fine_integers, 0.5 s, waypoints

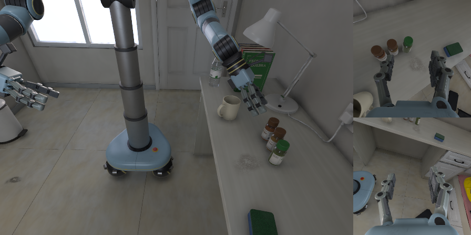R 546 -108 248, 3 87 -50, 95 13 28, 70. L 515 563 211, 48 57 -67, 83 -53 14, 74. Camera 1018 272 573, -77 1 -64, -1 100 2
54619,-10838,24785,-13796,-18579,-11046,6999,51506,56274,21061,-22829,-13442,-11105,7404

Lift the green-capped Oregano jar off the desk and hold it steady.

55011,-9643,24185,-14658,-16665,-11736,7000,53709,57078,20661,-22769,-14170,-10859,7400
